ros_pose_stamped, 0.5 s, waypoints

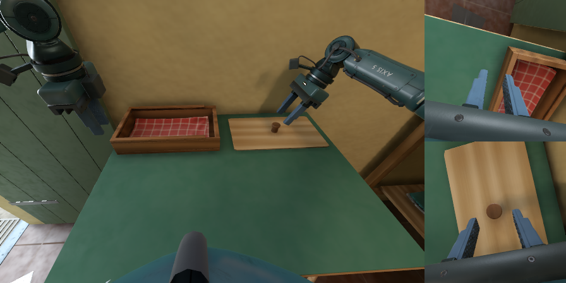R 556 -283 67, 1 46 -89, 100 -4 -1, 52. L 452 220 142, 9 -1 -100, 100 -1 9, 25. Base. Head -5 42. Camera 112 -8 379, 74 -7 -67, -9 -100 0
right_pose: {position: {x: 0.5562, y: -0.2829, z: 0.0671}, orientation: {x: -0.703, y: -0.671, z: -0.168, w: 0.165}}
right_gripper: {position: 0.0516}
left_pose: {position: {x: 0.4523, y: 0.2199, z: 0.1418}, orientation: {x: 0.710, y: 0.703, z: 0.029, w: 0.036}}
left_gripper: {position: 0.0246}
base: {forward: 0.0000, left: 0.0000, turn_left: 0.000}
head: {pan: -0.092, tilt: 0.739}

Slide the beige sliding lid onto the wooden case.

right_pose: {position: {x: 0.5569, y: -0.2651, z: 0.0309}, orientation: {x: -0.705, y: -0.669, z: -0.168, w: 0.165}}
base: {forward: -0.0001, left: 0.0001, turn_left: 0.000}
